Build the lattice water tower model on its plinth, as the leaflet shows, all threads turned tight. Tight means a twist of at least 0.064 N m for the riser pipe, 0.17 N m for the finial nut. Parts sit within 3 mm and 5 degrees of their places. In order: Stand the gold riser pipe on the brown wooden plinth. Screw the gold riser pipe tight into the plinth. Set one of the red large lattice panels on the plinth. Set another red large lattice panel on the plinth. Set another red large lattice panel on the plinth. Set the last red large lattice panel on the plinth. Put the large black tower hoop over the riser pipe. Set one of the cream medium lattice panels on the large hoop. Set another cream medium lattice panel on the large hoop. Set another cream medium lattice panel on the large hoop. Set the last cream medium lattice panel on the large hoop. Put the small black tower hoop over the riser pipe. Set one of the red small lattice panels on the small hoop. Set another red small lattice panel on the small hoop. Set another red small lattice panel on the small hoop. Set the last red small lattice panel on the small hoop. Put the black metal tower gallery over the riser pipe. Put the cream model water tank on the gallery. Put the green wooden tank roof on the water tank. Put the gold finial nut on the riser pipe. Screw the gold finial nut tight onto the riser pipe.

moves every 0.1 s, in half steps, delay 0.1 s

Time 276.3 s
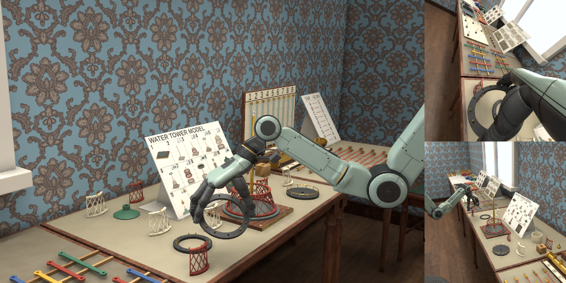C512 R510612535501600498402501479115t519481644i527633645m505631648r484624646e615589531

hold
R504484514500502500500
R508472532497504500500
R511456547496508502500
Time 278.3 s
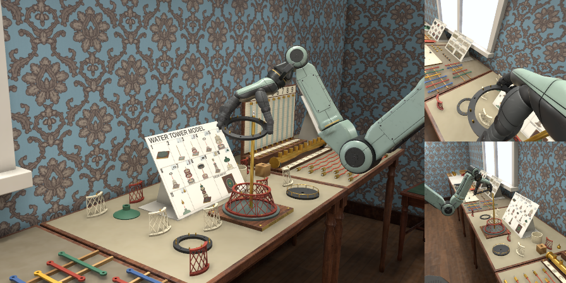C512 R527560585485594470404493527115t519481644i527633645m505631648r484624646e609575564

R526458573483520505500
R527464575483522505500
R528470577483522505500
R527478578483522505500
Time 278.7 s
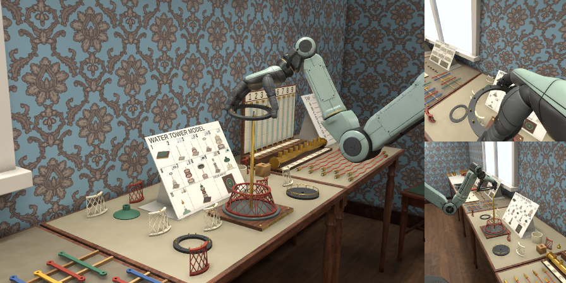C512 R533550601475589461410494544115t519481644i527633645m505631648r484624646e612570575

R524484578485522506500
R520492565488518506500
R515500548492512504500
R507514526
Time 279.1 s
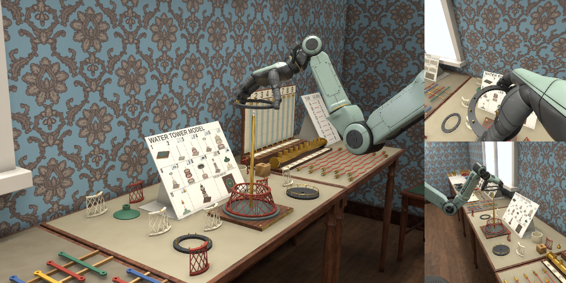C512 R538547618466583455418497558115t518481644i527633645m505631648r484624646e617567583

R502530507t499515502
R498552499
R500570497
R501580498
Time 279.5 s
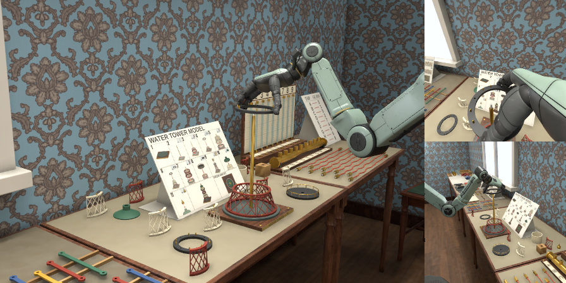C512 R538554621464582455420497560115t519481644i527633645m505631648r484624646e620571581

R502582501
R502582501
R501582498
R501584498
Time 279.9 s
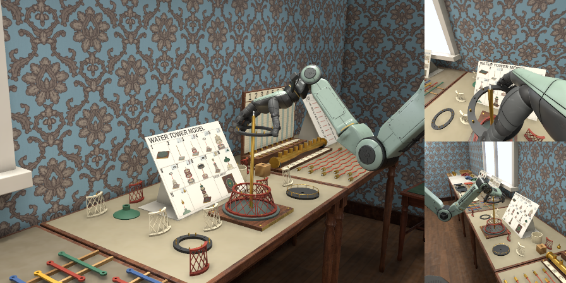C512 R538573621464582455420497559115t519481644i527633645m505631648r484624646e625578574

R501584498
R501582498
R500578500
R500570497
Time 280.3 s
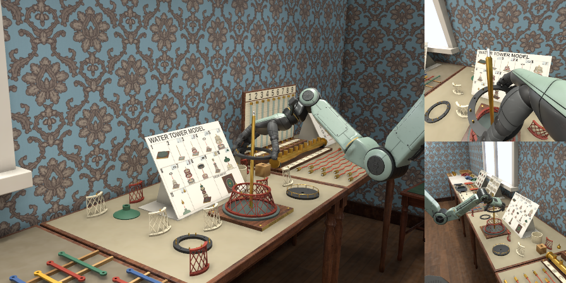C512 R538592621464582455420497559115t519481644i527633645m505631648r484624646e630584567

R499560494
R496552492
R495548491
R495542493
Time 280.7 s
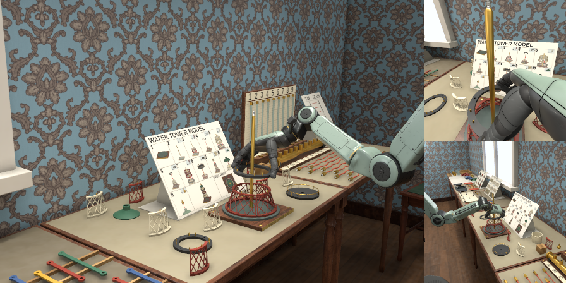C512 R538607620464582455420497559115t519481644i527633645m505631648r484624646e632587563

R497532495
R498518496
hold
hold
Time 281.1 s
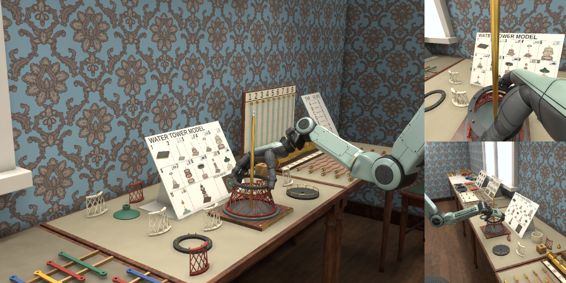C512 R536615619464582455420497559115t519481644i527633645m505631648r484624646e633588561

hold
hold
R500506497497502497500t498514502i497481505m502485502r501496501
R497512497495502496500
R498508499
